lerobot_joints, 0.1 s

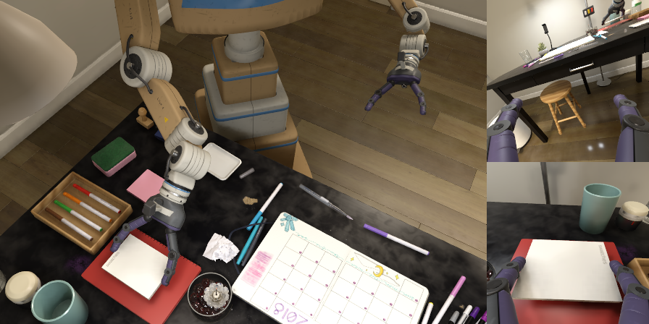R joints 54 8 -50 40 33 -61 142, 660 -380 48, 59 -60 -55, -71 -70 0, 120, tips 0 -69 146, 0 68 146. L joints -29 34 19 97 -39 26 90, 351 353 15, 80 -56 -21, -60 -73 -32, 126, tips 0 75 146, 0 -74 147. Torso joints 430. Camera 1061 -253 874, -58 14 -80, 23 97 0
{"right_j1.pos": 53.7, "right_j2.pos": 7.7, "right_j3.pos": -50.4, "right_j4.pos": 40.0, "right_j5.pos": 33.0, "right_j6.pos": -60.8, "right_j7.pos": 141.6, "right_grip.pos": 95, "right_thumb_x.pos": 0.0, "right_thumb_y.pos": -68.6, "right_thumb_z.pos": 146.0, "right_index_x.pos": 0.0, "right_index_y.pos": 67.7, "right_index_z.pos": 146.4, "left_j1.pos": -28.7, "left_j2.pos": 34.3, "left_j3.pos": 18.9, "left_j4.pos": 96.5, "left_j5.pos": -39.3, "left_j6.pos": 26.0, "left_j7.pos": 90.0, "left_grip.pos": 100, "left_thumb_x.pos": 0.0, "left_thumb_y.pos": 74.6, "left_thumb_z.pos": 146.0, "left_index_x.pos": 0.0, "left_index_y.pos": -74.1, "left_index_z.pos": 146.5, "t1.pos": 429.8}

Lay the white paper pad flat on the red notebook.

{"right_j1.pos": 54.3, "right_j2.pos": 6.3, "right_j3.pos": -50.7, "right_j4.pos": 36.3, "right_j5.pos": 32.5, "right_j6.pos": -58.8, "right_j7.pos": 143.4, "right_grip.pos": 83, "right_thumb_x.pos": 0.0, "right_thumb_y.pos": -57.3, "right_thumb_z.pos": 148.4, "right_index_x.pos": 0.0, "right_index_y.pos": 49.9, "right_index_z.pos": 149.7, "left_j1.pos": -28.7, "left_j2.pos": 34.3, "left_j3.pos": 18.9, "left_j4.pos": 96.5, "left_j5.pos": -39.3, "left_j6.pos": 26.0, "left_j7.pos": 90.0, "left_grip.pos": 100, "left_thumb_x.pos": 0.0, "left_thumb_y.pos": 74.6, "left_thumb_z.pos": 146.0, "left_index_x.pos": 0.0, "left_index_y.pos": -74.1, "left_index_z.pos": 146.5, "t1.pos": 429.8}
